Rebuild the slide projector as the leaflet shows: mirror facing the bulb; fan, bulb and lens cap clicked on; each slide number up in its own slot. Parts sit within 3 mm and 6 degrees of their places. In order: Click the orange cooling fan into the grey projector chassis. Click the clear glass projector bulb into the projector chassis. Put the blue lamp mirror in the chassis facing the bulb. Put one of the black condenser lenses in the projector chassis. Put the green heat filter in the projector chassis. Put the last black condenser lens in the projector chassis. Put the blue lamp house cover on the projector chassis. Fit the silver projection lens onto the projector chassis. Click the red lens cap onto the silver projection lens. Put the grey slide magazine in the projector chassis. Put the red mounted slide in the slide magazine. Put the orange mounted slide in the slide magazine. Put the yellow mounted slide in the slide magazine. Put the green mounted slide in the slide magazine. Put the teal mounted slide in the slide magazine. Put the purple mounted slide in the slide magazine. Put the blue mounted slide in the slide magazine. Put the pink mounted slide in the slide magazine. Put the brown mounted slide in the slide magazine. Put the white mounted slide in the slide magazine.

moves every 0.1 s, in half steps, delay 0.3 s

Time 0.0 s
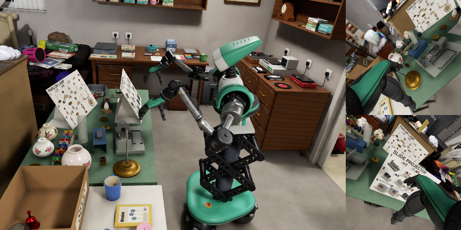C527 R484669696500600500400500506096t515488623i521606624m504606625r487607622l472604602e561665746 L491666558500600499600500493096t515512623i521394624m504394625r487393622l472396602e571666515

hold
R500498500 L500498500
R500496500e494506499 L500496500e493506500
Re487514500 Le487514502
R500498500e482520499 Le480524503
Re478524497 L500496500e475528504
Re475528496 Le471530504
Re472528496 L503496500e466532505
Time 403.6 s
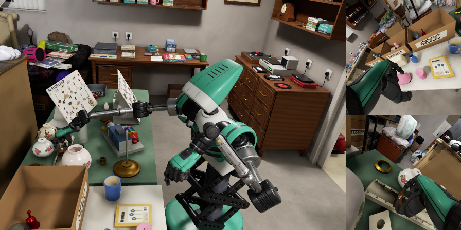C527 R366723562489599491402487486029t515516624i515576625m506544569r490540561l479540555e470683613 L519663439500600500588500548037t515489624i515417626m506457574r490460566l479461560e600673434

R508446504m500500497l500501498
R519446508
R544450522500498500500m500501498r499501499l500501499
R570458537500496500500e525496599
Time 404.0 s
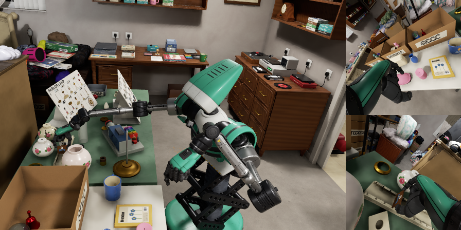C527 R366719562489599491402487486029t515516624i515576626m506544565r490541558l479540552e469681613 L519663439500600500588500548037t515489624i515417626m506457574r490460566l479461560e600673434

R588462547500494500500e534492612
R593466550500494500500r500502499l500501500e542486606
R591468554500492500500
R590468557500490500500
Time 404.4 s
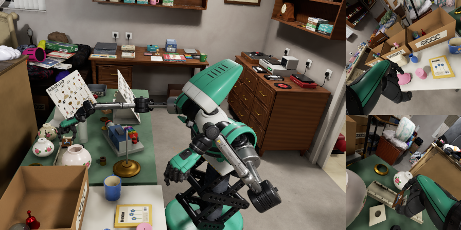C527 R375709566488599491402486485029t515516624i515576626m506544563r490541557l478541551e472680626 L519663439500600500588500548037t515489624i515417626m506457574r490460566l479461560e600673434

R590470563502488499500
R587472565502488499500
R585474566503488500500
R585474569501486502500
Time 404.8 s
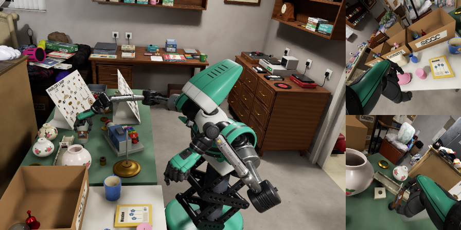C527 R397701579486599490404484478029t515516624i515576626m506545563r490543556l478542551e486674653 L519663439500600500588500548037t515489624i515417626m506457574r490460566l479461560e600673434

R585476569500484500500
R585478569500484500500
R586482568501486502500e618442541
R587488569501486502500e626454531
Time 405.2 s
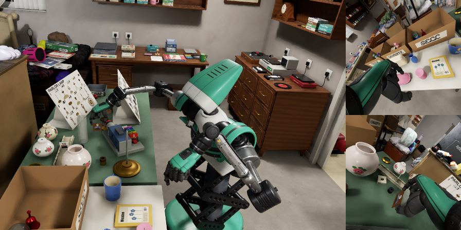C527 R414696594485598491406483470029t515516624i515576626m506545563r490543556l478542551e506662669 L519663439500600500588500548037t515489624i515417626m506457574r490460566l479461560e600673434

R586498571501484502500e627466519
R583510570501484502500e624480509
R571524564500486500500
R556536555500488500500
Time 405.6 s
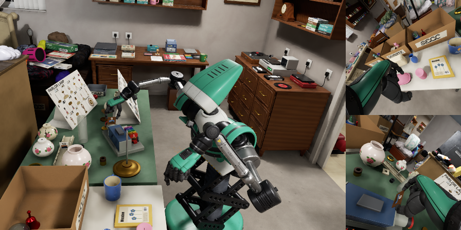C527 R432693608483598491410481460029t515516624i515576626m506545563r490543556l478542551e532651676 L519663439500600500588500548037t515489624i515417626m506457574r490460566l479461560e600673434

R537536540500492500500
R521528524500496500500
R508516511
hold
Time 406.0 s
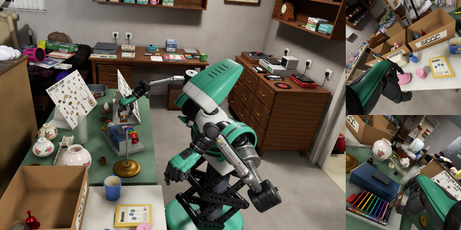C527 R446699621483598490415480451029t515516624i515576626m506545563r490543556l478542551e551651676 L519663439500600500588500548037t515489624i515417626m506457574r490460566l479461560e600673434

hold
hold
hold
hold
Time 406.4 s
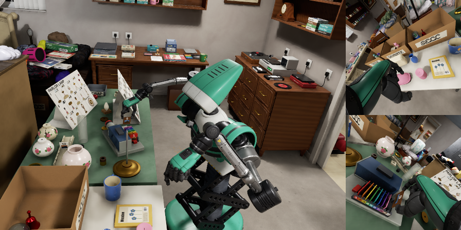C527 R448702623483598490415480451029t515516624i515576626m506545563r490543556l478542551e552652676 L519663439500600500588500548037t515489624i515417626m506457574r490460566l479461560e600673434

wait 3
R504506499498498507500
R509514498496498511500
R507522500496500508500
R503528500
R500528500
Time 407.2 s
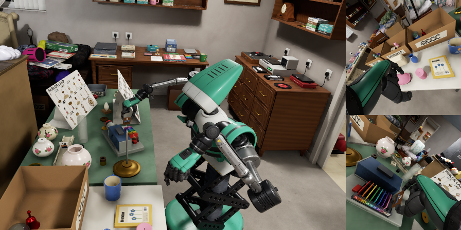C527 R449703623479597488417476450029t515516624i515576626m506545563r490543556l478542551e554653676 L519663439500600500588500548037t515489624i515417626m506457574r490460566l479461560e600673434

R500522500
R500516500
R501512502
R504508502t500512498
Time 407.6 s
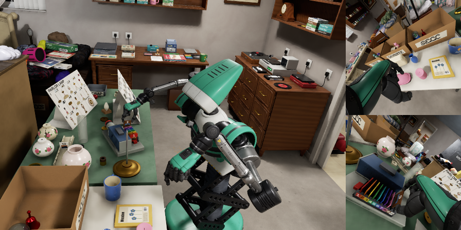C527 R449708623478597487417474451029t515516624i515576626m506545563r490543556l478542551e554653676 L519663439500600500588500548037t515489624i515417626m506457574r490460566l479461560e600673434

R505506504
R503506500502500496500
R499510498505500494500
R493516498507500490500
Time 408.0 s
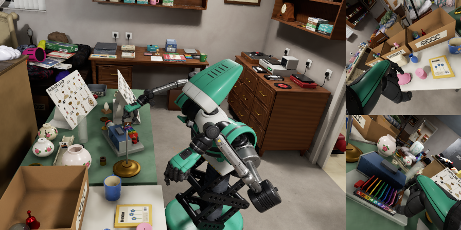C527 R449711623478597487417475451029t515516624i515576626m506545563r490543556l478542551e554652676 L519663439500600500588500548037t515489624i515417626m506457574r490460566l479461560e600673434

R492518496508500487500
R492518496506500488500
R496516498504500492500
R499512498
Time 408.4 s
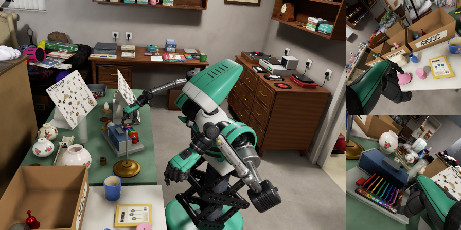C527 R448714622485598492415483450029t515516624i515576626m506545563r490543556l478542551e549651676 L519663439500600500588500548037t515489624i515417626m506457574r490460566l479461560e600673434

R500508500502500499500
R500504500502500499500
hold
hold
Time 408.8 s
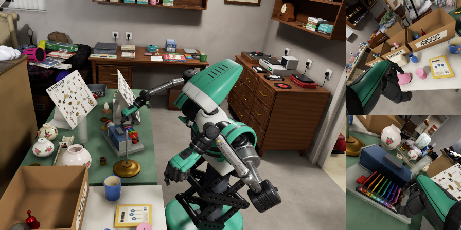C527 R448717622488599493415487449029t514516624i515576626m506545563r490543556l478542551e546650676 L519663439500600500588500548037t515489624i515417626m506457574r490460566l479461560e600673434

Rt500506499i501494499
Rt500501500i500499500
Rt500499500i500501500
Rt500498500i500501500
Rt500498500i500502500
Rt500498500i500502500
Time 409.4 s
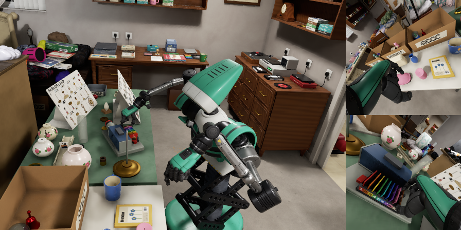C527 R448717622489599494415487449031t514515624i515577626m506545563r490543556l478542551e545650676 L519663439500600500588500548037t515489624i515417626m506457574r490460566l479461560e600673434

hold
Rm500499503r500498502l500499502
Rm500499507r500497504
R501500502t501500500m500498507r500498507l501498505
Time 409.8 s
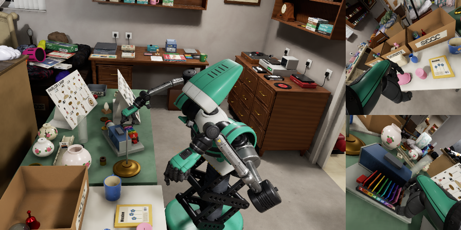C527 R448717622489599494415487449034t514513624i515580626m506545563r490543556l478542551e545650676 L519663439500600500588500548037t515489624i515417626m506457574r490460566l479461560e600673434

R501488502m500500506l500499503
R501470502m500500505r500500504l501498503
R498456497r500500502l501499503
R492450493r500500502l501499503e501508502
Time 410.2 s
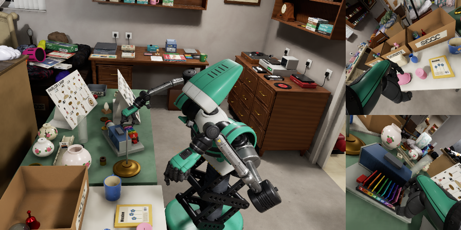C527 R448716622489599494415487449034t515513624i515580626m506543570r490540562l478540555e545650676 L519663439500600500588500548037t515489624i515417626m506457574r490460566l479461560e600673434

R475454484500504500500t500497500i500504500r500500502
R451464464500508500500l500500502
R430474447500510500500
R420480440500512500500
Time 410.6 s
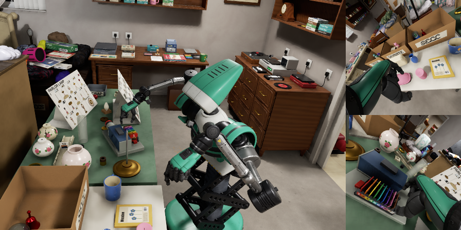C527 R446707621489599494414487450035t515512624i515581626m506543574r490540565l479539559e545651676 L519663439500600500588500548037t515489624i515417626m506457574r490460566l479461560e600673434

R416482438500512500500
R416482438500512503500
R416482435500510503500
R416484435500510503500
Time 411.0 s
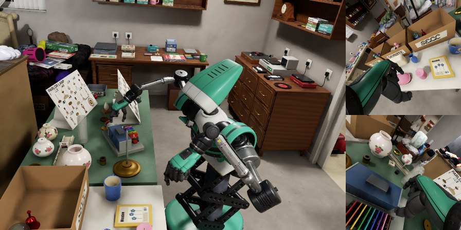C527 R432702610489599495411488456038t515510624i515584626m506543574r490540566l479539560e529652676 L519663439500600500588500548037t515489624i515417626m506457574r490460566l479461560e600673434

R415486437501510502500
R413488438501512502500
R412492439500512503500e408544424
R411500442500512503500e420534420
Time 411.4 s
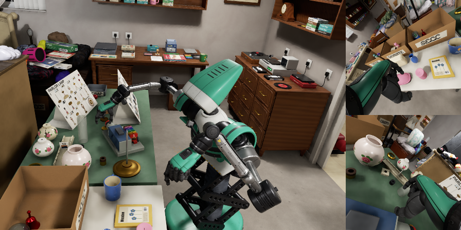C527 R412698595489599495408488464038t515510624i515584626m506543574r490540566l479539560e500666666 L519663439500600500588500548037t515489624i515417626m506457574r490460566l479461560e600673434

R409506449501512504500
R408520454501514502500
R407532463501516502500
R408544471501516504500
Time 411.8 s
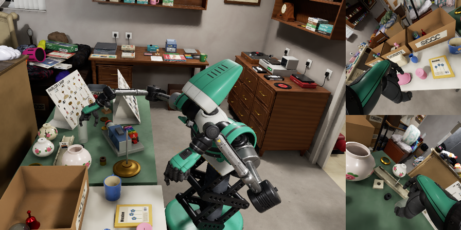C527 R393698583488599495405488472039t515510624i515584626m506543574r490540566l479539560e482674649 L519663439500600500588500548037t515489624i515417626m506457574r490460566l479461560e600673434

R416550481501514504500
R424550489501510504500
R440542497
R458530501502502503500
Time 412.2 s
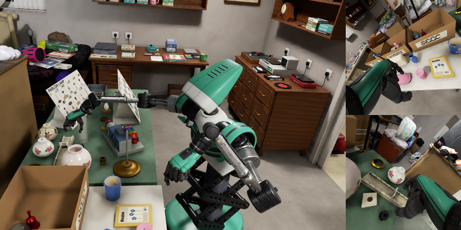C527 R376705576488599496402488482039t515510624i515584626m506543574r490540566l479539560e474678634 L519663439500600500588500548037t515489624i515417626m506457574r490460566l479461560e600673434

R475516504
hold
hold
hold
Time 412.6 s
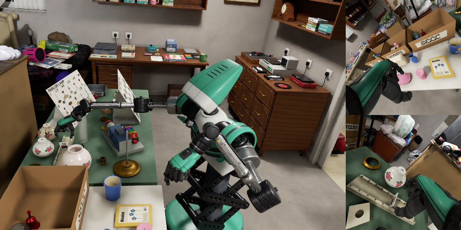C527 R365713575488599497402488485039t515510624i515584626m506543574r490540566l479539560e470679620 L519663439500600500588500548037t515489624i515417626m506457574r490460566l479461560e600673434

hold
hold
hold
hold
R500510497507500500500
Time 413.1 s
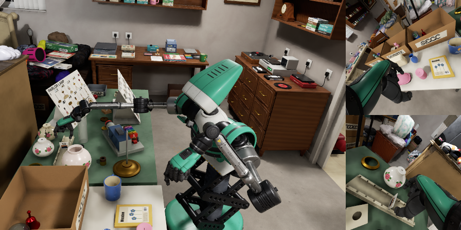C527 R364713576487599497402487485039t515510624i515584626m506543574r490540566l479539560e470679620 L519663439500600500588500548037t515489624i515417626m506457574r490460566l479461560e600673434

R498524494514500502500
R500536493514500502500
R501540494508500501500
R500532500
R501522502
